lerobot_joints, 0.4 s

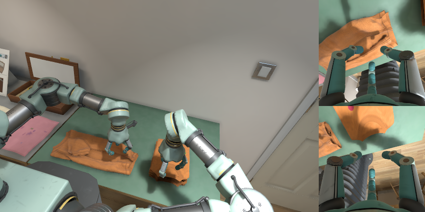R joints 125 73 -107 127 -113 121 -32, 344 -355 186, 0 0 -100, -71 -70 0, 55, tips 0 -36 147, 31 18 147, -31 18 147. L joints 101 -4 -97 89 -111 103 -30, 418 -109 101, 0 5 -100, -1 -100 -5, 47, tips 0 32 147, 27 -16 147, -27 -16 147. Torso joints 263. Base. Camera -70 -363 819, 76 13 -63, 25 -96 10
{"right_j1.pos": 125.3, "right_j2.pos": 72.9, "right_j3.pos": -106.7, "right_j4.pos": 127.2, "right_j5.pos": -113.2, "right_j6.pos": 120.6, "right_j7.pos": -31.8, "right_grip.pos": 39, "right_thumb_x.pos": 0.0, "right_thumb_y.pos": -35.7, "right_thumb_z.pos": 146.7, "right_index_x.pos": 30.7, "right_index_y.pos": 18.0, "right_index_z.pos": 146.9, "right_middle_x.pos": -30.7, "right_middle_y.pos": 17.8, "right_middle_z.pos": 147.2, "left_j1.pos": 100.6, "left_j2.pos": -4.3, "left_j3.pos": -97.1, "left_j4.pos": 89.4, "left_j5.pos": -111.1, "left_j6.pos": 102.7, "left_j7.pos": -30.0, "left_grip.pos": 33, "left_thumb_x.pos": 0.0, "left_thumb_y.pos": 31.5, "left_thumb_z.pos": 146.9, "left_index_x.pos": 27.1, "left_index_y.pos": -15.7, "left_index_z.pos": 146.6, "left_middle_x.pos": -26.8, "left_middle_y.pos": -15.7, "left_middle_z.pos": 146.7, "t1.pos": 262.6, "forward.pos": 0.0, "left.pos": 0.0, "turn_left.pos": 0.0}

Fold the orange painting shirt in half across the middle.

{"right_j1.pos": 125.3, "right_j2.pos": 72.9, "right_j3.pos": -106.7, "right_j4.pos": 127.2, "right_j5.pos": -113.1, "right_j6.pos": 120.6, "right_j7.pos": -31.7, "right_grip.pos": 39, "right_thumb_x.pos": 0.0, "right_thumb_y.pos": -35.6, "right_thumb_z.pos": 146.7, "right_index_x.pos": 30.7, "right_index_y.pos": 18.2, "right_index_z.pos": 146.9, "right_middle_x.pos": -30.1, "right_middle_y.pos": 18.0, "right_middle_z.pos": 147.1, "left_j1.pos": 97.6, "left_j2.pos": -12.1, "left_j3.pos": -99.7, "left_j4.pos": 79.6, "left_j5.pos": -112.1, "left_j6.pos": 101.1, "left_j7.pos": -31.4, "left_grip.pos": 32, "left_thumb_x.pos": 0.0, "left_thumb_y.pos": 30.4, "left_thumb_z.pos": 146.8, "left_index_x.pos": 26.1, "left_index_y.pos": -15.7, "left_index_z.pos": 146.6, "left_middle_x.pos": -26.9, "left_middle_y.pos": -15.0, "left_middle_z.pos": 146.2, "t1.pos": 262.6, "forward.pos": 0.1, "left.pos": 0.0, "turn_left.pos": 0.0}
